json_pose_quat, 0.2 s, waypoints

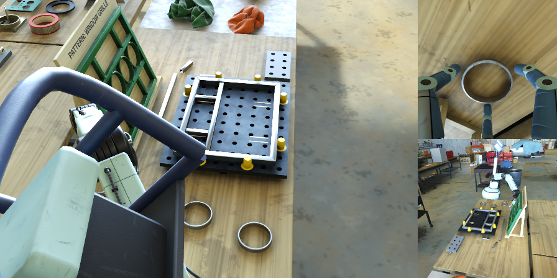R 355 -555 19, 0 0 -100, 98 18 0, 107, tips 0 -62 147, 54 31 146, -53 31 147. Base. Camera -136 401 1098, 11 -74 -67, -99 -15 -1
{"arm": {"position": [0.355, -0.555, 0.019], "rotation": [0.000, -0.642, -0.767, 0.001], "gripper": 0.107, "thumb": [0.000, -0.062, 0.147], "index": [0.054, 0.031, 0.146], "middle": [-0.053, 0.031, 0.147]}, "base": [0.000, 0.000, 0.000]}

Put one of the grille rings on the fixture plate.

{"arm": {"position": [0.355, -0.555, 0.017], "rotation": [0.000, -0.642, -0.767, 0.002], "middle": [-0.054, 0.031, 0.147]}}
